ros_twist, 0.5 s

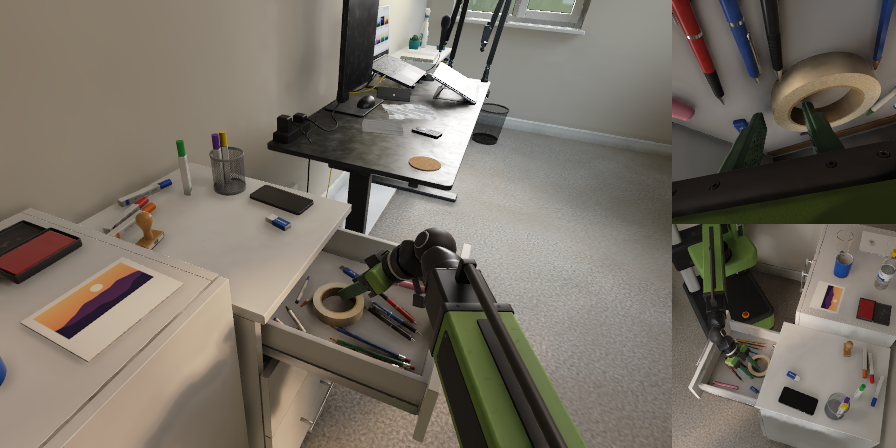R 739 -117 613, 56 32 -77, -50 87 0, 44. Camera 153 202 1223, 76 -35 -55, -38 -92 6

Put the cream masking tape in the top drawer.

twist: {linear: {x: 0.000, y: 0.000, z: 0.050}, angular: {x: 0.00, y: 0.00, z: 0.00}}
gripper: {position: 0.044}
